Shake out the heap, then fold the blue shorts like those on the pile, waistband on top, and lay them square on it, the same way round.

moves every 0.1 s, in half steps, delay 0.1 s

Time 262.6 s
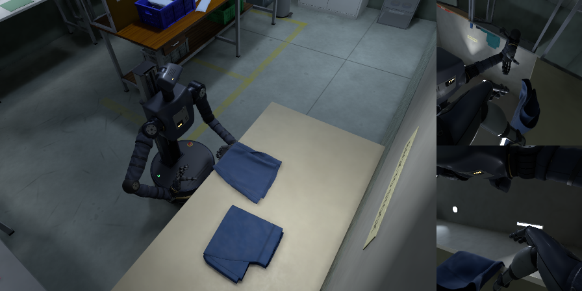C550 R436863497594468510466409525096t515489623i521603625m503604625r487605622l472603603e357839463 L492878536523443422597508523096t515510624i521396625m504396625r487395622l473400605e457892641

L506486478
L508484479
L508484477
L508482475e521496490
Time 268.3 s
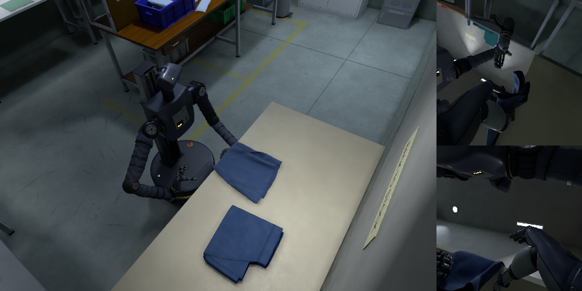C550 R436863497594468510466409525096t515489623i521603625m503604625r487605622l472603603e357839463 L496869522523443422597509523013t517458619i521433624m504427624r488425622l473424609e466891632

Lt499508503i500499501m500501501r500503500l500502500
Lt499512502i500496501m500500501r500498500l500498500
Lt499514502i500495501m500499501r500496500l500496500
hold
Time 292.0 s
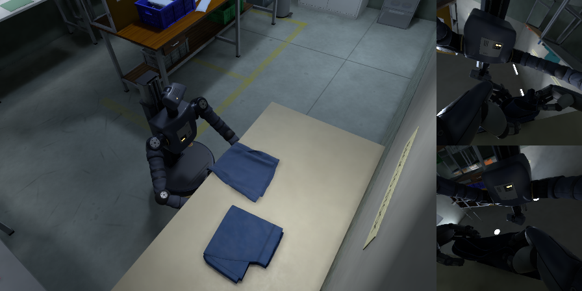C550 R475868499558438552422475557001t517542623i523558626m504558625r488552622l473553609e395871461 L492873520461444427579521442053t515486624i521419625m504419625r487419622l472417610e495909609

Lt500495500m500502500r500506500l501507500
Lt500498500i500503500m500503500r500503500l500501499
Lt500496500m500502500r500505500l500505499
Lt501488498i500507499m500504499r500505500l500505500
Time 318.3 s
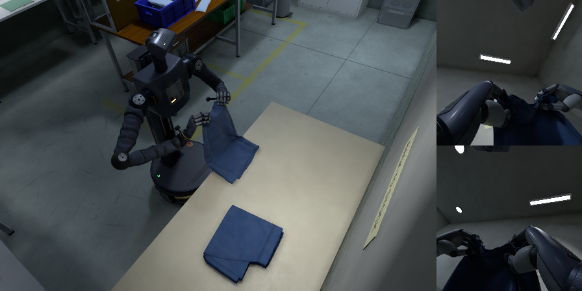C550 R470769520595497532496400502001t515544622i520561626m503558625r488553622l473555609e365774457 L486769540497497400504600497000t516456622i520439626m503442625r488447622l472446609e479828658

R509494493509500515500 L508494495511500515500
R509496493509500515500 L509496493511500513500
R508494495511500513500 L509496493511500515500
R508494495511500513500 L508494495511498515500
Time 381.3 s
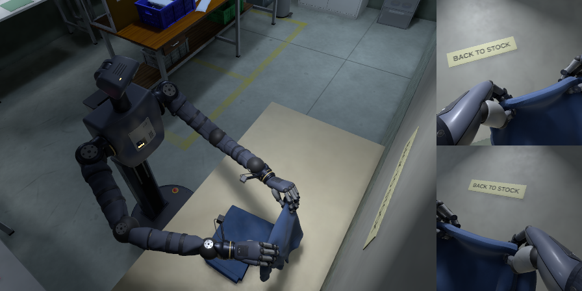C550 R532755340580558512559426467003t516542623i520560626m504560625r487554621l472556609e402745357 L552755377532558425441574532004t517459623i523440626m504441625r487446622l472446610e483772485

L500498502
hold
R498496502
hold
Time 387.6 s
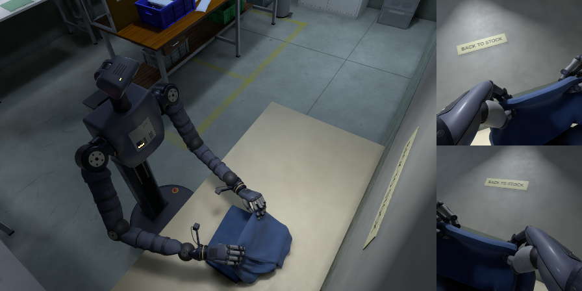C550 R504800355584553511554421470003t517542623i522560626m504560625r487554621l472556609e375789376 L525800392536553423446579530004t517459623i523440626m504441625r487446622l472446610e450801501

R479518512e483514517 L477518512
R477522516e480516518 L477522514
R477524516e480516518 L477524516
R477524516e480516518 L475524514
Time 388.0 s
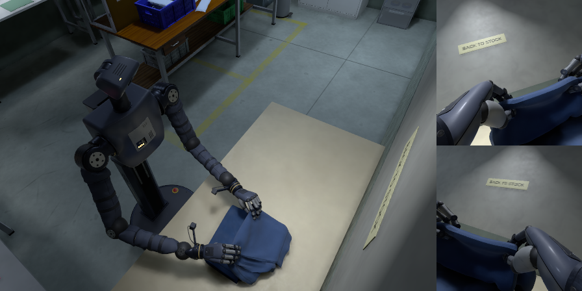C550 R500804357584553511554421470003t517542623i522560626m504560625r487554621l472556609e371792380 L521804394536553423446579530004t517459623i523440626m504441625r487446622l472446610e445803503

R477522514e480514518 L477520512
R479518512e483512517 L479518512
R479516510e483512515 L479516512
R479516512e483510515 L479516512
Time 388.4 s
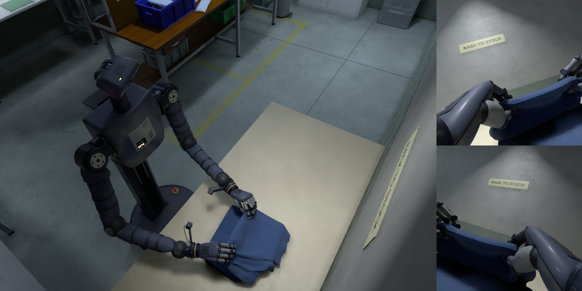C550 R495810360584553511554421470003t517542623i522560626m504560625r487554621l472556609e367796384 L515810397536553423446579530004t517459623i523440626m504441625r487446622l472446610e440804506

R481516512e483510515 L479516512
R481514512e483508515 L481514512
R479514512e483508515 L481514512
R479512510e483508515 L479512510
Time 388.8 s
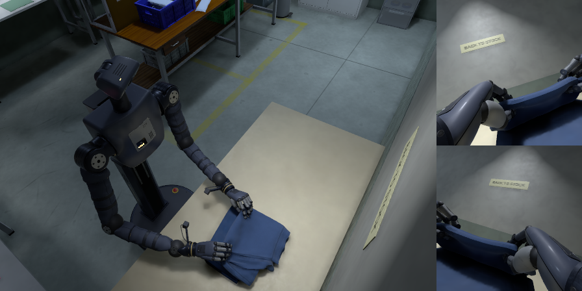C550 R490813363584553511554421470003t517542623i522560626m504560625r487555622l472556609e363798387 L511813400536553423446579530004t517459623i523440626m504441625r487446622l472446610e435806508

R481512510e483508513 L479512510
R481508508e483506511 L481508510
R479508510e481504510 L481506510
R479506510e481504510 L479506510
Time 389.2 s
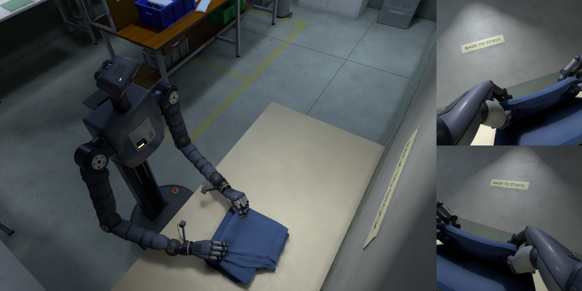C550 R486816365584553511554421470003t517542623i522560626m504560625r487555622l472556609e359799390 L506816402536553423446579530004t517459623i523440626m504441625r487446622l472446610e431806510

R479504510e481504510 L479506512
R481504510e481504510 L481506512
R481506510e481504510 L483504511
R483506511e483502509 L483504509
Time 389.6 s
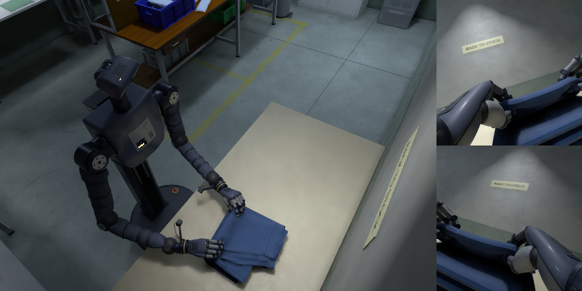C550 R482817367584553511554421470003t517542623i522560626m504560625r487555622l472556609e355800393 L502817404536553423447579530004t517459623i523440626m504441625r487446622l472446610e427807513

R483506509e485502509 L483504509
R487502507e487502507 L485504509
R489502507e490502505 L489502507
Re494500503
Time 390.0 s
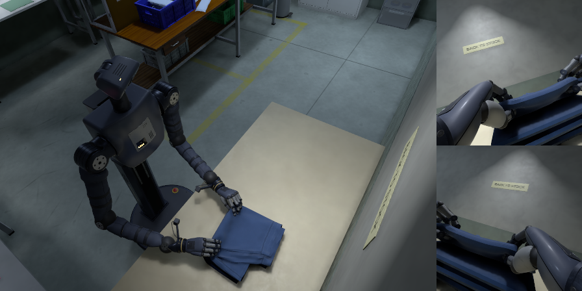C550 R479818369584553511554421470003t517542623i522560626m504560625r487555622l472556609e352801394 L499818406536553423447579530004t517459623i523440626m504441625r487446622l472446610e423807515

L498502502500498502500
hold
L500500502500500500500
hold
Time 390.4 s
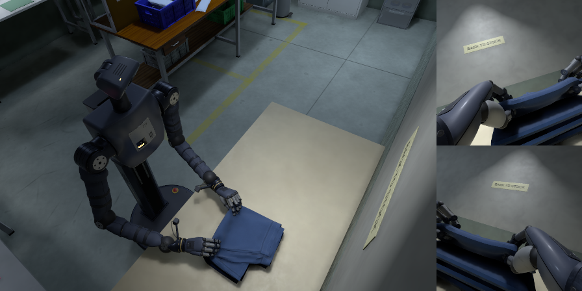C550 R478818369584553511554421470003t517542623i522560626m504560625r487555622l472556609e351801395 L498818406536553423446579529004t517459623i523440626m504441625r487446622l472446610e422807514

hold
R498502502500500502500 L498502502
R496504504 L496504504
R496504506 L496506504
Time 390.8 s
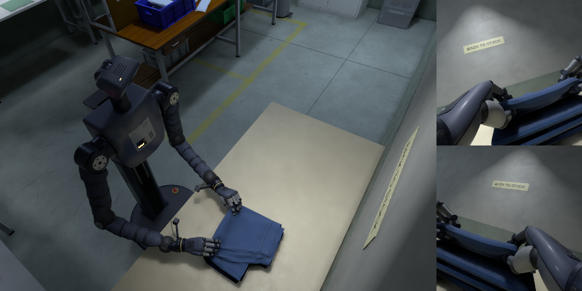C550 R478819370584554511554421470003t517542623i522560626m504560625r487555622l472556609e351801395 L498818407536553423446579530004t517459623i523440626m504441625r487446622l472446610e422807515

R496504506t502527487 L498506504t502473487
Rt501520491i498485494m500493497r501500500l500501500 Lt501480491i497516494m500507497r500500499l500498500
R500500500t499503498i499494497m500498499r501504500l500505500 Lt499496498i498506498m500502499r500496499l500495500
Rt498492501i499500499m500501500r500506500l500506500 L500496500t498507501i498500499m500498500r500494499
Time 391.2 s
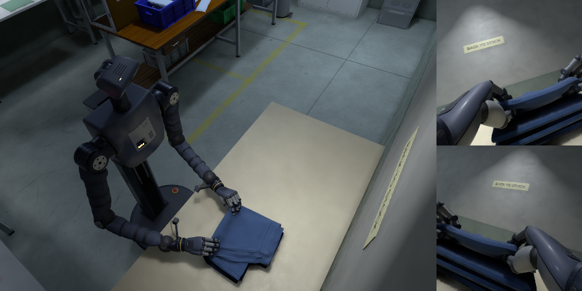C550 R477819370584554511554421470003t517542623i521560626m504560625r487556622l472557609e350801395 L498819407536553423446579530004t517460623i522439626m504441625r487445622l472445610e422807515

R502496498t498490501i500501499m500502500r500506500l500507500 L502496500t498509501i499499499m500497499r500493500l500493500
Rt499489501i500504500m500504500r500506500l500506500 L504496500t498510501i499496500m500496500r500494500l500494500
R504496498t499491500i500505500m500504500l500505500 L504496498t499508501i500496500m500496500r500496500l500493500
R504496498t500491500m500504500r500504500l500504500 L504494498t499508500i500496500m500496500r500496500l500494500
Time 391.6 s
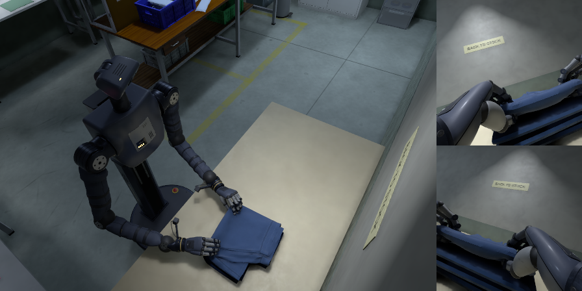C550 R478819370584554511554421470018t515530624i521563625m504563625r488563622l472565609e351801395 L498819407536553423446579530019t515471624i521437625m504437625r487437622l472437610e422807515

R504494498t500495500i500504500m500504500r500505500l500505500 L502494498t500506500i500496500m500497500r500496500l500495500
R504494498t500499500i500504500m500504500 L502496498t500506499i500496500m500496500r500495500l500495500
R504496498t500499500i500505500m500505500r500505500l500505500 L504496496t500505499i500496500m500496500r500495500l500495500
R504496498 Lt500504499i500496500m500496500r500496500l500496500
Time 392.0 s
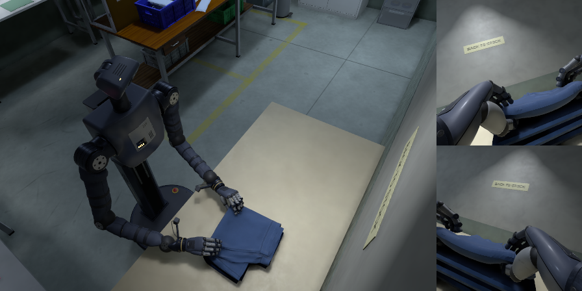C550 R479818370584554511554421470029t515523624i521567625m504567625r488568622l472570609e351801394 L499818407536553423446579530030t515478624i521433625m504433625r487433622l472431610e423807515

R502496496t500497500i500505500m500505500r500505500l500505500 L502496498t500505500i500495500m500495500r500495500l500495500
R502496498t500497500 L502496498i500496500
R502498498t500496500i500504500m500504500r500504500l500504500 L504496498t501505500i500495500m500495500r500495500l501495499
R502498498t500496500i500503500m500503500r500504500l500503500 L504498498t501500500
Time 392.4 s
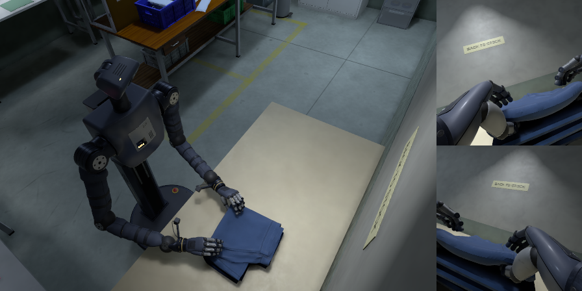C550 R480817369584554511554421470038t515520624i521573625m504573625r488574622l472576609e352800393 L500817406536553423446579530043t515484624i521427625m504427625r487426622l472424610e423807514

L502498498t500498500
R500498500r500501500 Lt500497501l500499500
R500498500l500501500 L500498500
Lt500498500
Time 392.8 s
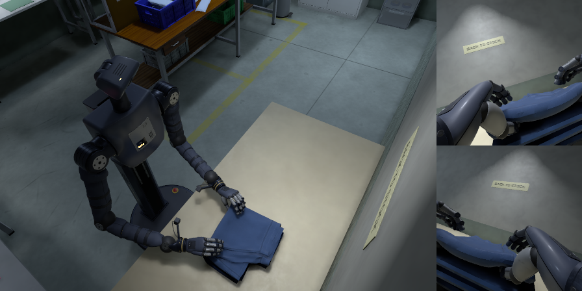C550 R480817369584554511554421470044t515517624i521576625m504576625r487577622l472578609e352800393 L500817406536553423446579530045t515484624i521424625m504424625r487423622l473421609e424807514

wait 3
R498498500t500498500i500503500m500503500r500503500l500503500 L500498502t499502500i500497500m500497500r500497500l500497500
R496496498t500496500i500505500m500505500r500505500l500504500 L500496504t499504500i500496500m500496500r500496500l500496500
R496496498t500495500i500505500m500505500r500505500l500505500 L501496508t499506500i500495500m500495500r500495500l500496500
R496496498 L501496508t500505500l500497500
